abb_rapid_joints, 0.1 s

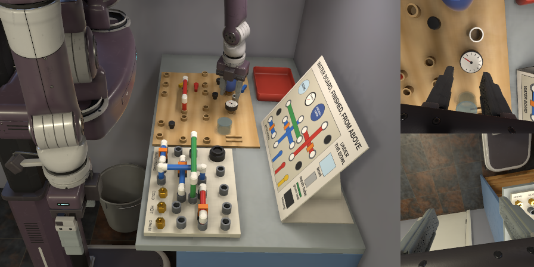R joints 80 9 30 139 -2 2 -79, 94 -380 247, 0 0 -100, 0 100 0, 94. L joints 11 71 -12 115 -46 7 -77, 427 280 99, 2 9 -100, 92 -38 -2, 42. Torso joints 937. Base. Camera 278 -832 828, 4 77 -63, 100 -2 4
T_ROB_R: MoveAbsJ [80.1,8.9,29.8,139.4,-1.5,2.0,-78.6], vmax, fine, tool0;
T_ROB_R: g_MoveTo 94.0;
T_ROB_L: MoveAbsJ [11.0,70.7,-12.2,114.8,-46.4,6.9,-77.4], vmax, fine, tool0;
T_ROB_L: g_MoveTo 41.6;
Set_torso [937.4];
Set_base [0.0,0.0,0.0];

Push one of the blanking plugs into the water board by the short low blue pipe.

T_ROB_R: MoveAbsJ [80.1,8.5,29.5,139.6,-1.5,2.4,-78.6], vmax, fine, tool0;
T_ROB_L: MoveAbsJ [17.7,71.6,-12.1,113.2,-31.1,7.8,-102.4], vmax, fine, tool0;
Set_torso [935.5];
Set_base [0.1,0.0,0.0];
